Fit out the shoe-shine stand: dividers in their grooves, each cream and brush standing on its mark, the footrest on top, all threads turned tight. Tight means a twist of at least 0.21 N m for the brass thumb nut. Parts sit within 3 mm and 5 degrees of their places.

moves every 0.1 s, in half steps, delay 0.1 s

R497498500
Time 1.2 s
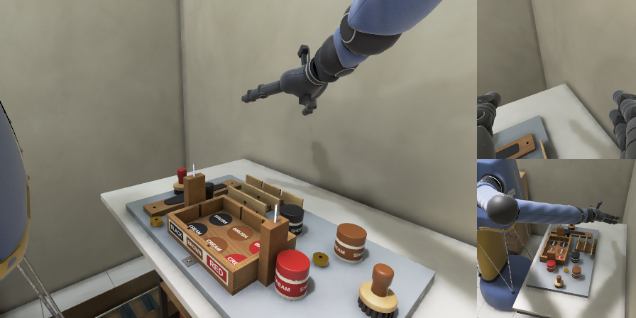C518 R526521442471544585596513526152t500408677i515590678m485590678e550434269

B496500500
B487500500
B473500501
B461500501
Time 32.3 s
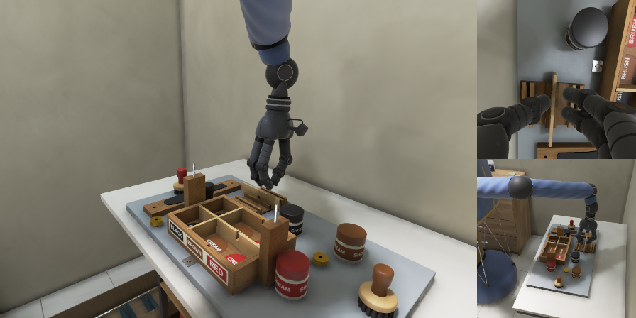C518 R520571414495600494424492435015t500480677i515518678m485518678e497451317

R496540498
R496520501
hold
hold
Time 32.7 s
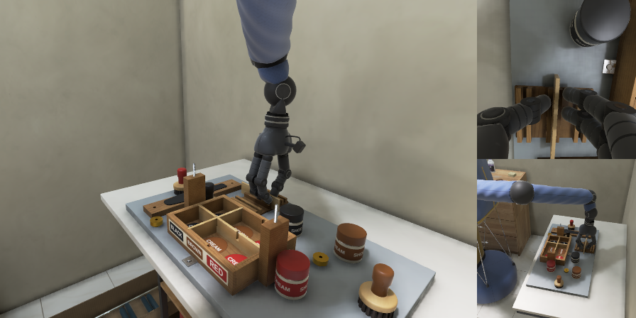C518 R519578414496600494424493435015t500480677i515518678m485518678e498455317

hold
R500500500t500505500i500496500m500495500
R500504500503500500500
R500504500t500505500i500496500m500494500
Rt500505500i500495500m500494500
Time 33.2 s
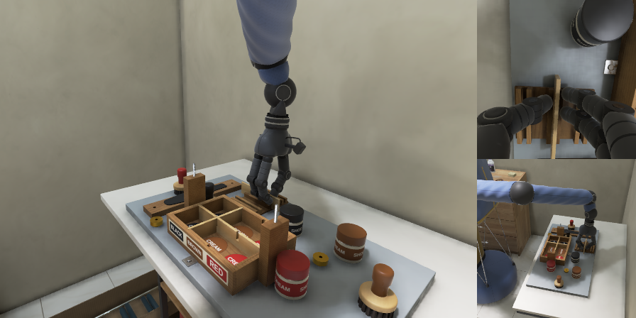C518 R520579413495600495424493435007t500485677i515515678m485514678e499456316

Rt500505500m500494500
Rt500501500i500495500m500499500
Rt500505498i500497499m500496498
Rt500512494i500492496m500490495
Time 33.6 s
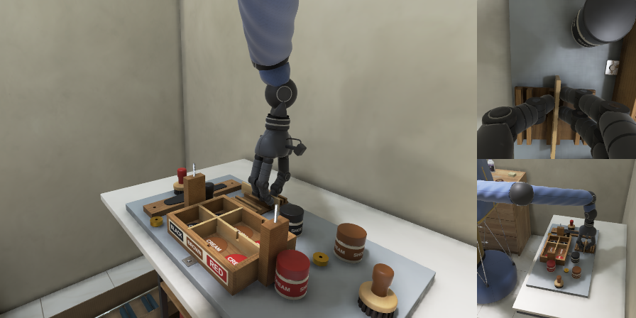C518 R520579414495600496424494435003t500486678i515512679m485512679e499456316

Rt500520490i500487494m500484493
Rt500521489i500486493m500484492
R496488501t500520490m500483493
R496476501499496498500
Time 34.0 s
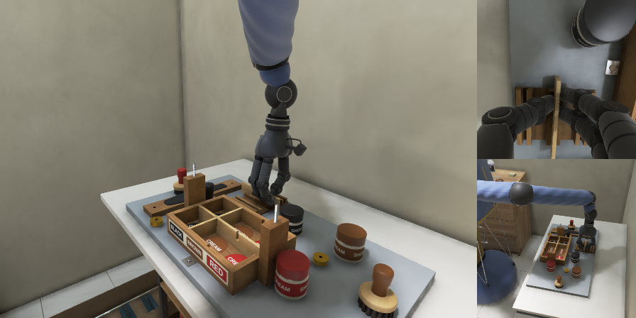C518 R520579414495600496424494435000t500488676i515511677m485511678e499455316

R496456498499484498500m500484493
R494442492500468500500
R486440471500448500500e491442482
R478446447498430501500
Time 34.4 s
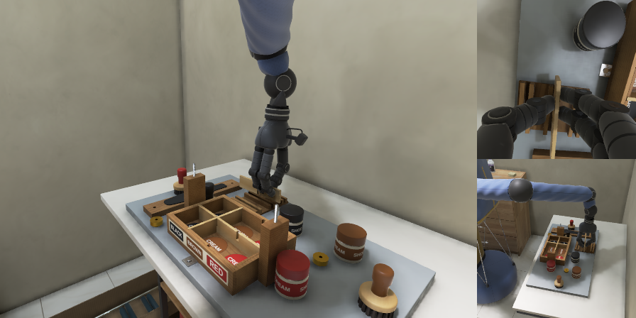C518 R519569412497600495436494423000t500488676i515511677m485511678e498446313

R472460424498422501500
R467474408500420500500
R465482399500420500500
R465482402498420501500
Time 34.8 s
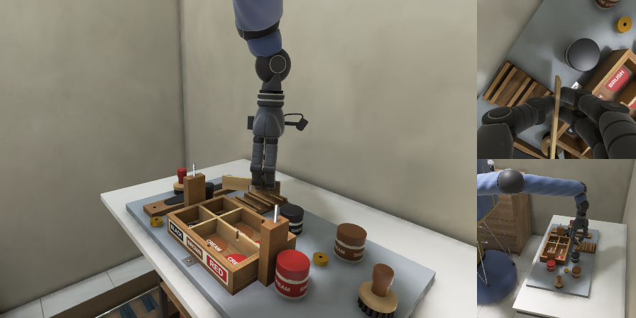C518 R514563395500600494488494401000t500488676i515511677m485511678e499433297

R466484406498422501500e513478416
R468492412498424501500e516494417
R477510435498432501500e512502442
R484526462498444501500e509510471
